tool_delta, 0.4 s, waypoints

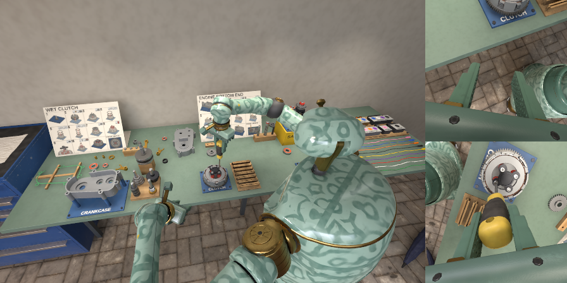R 30 602 634, -1 100 0, -72 -1 69, 32. L -121 691 399, 30 74 60, 90 -1 -43, 42. Base. Camera 865, 0 67 75, 100 1 0

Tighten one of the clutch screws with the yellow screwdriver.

R502507488501499427490 L500500500 B500500500
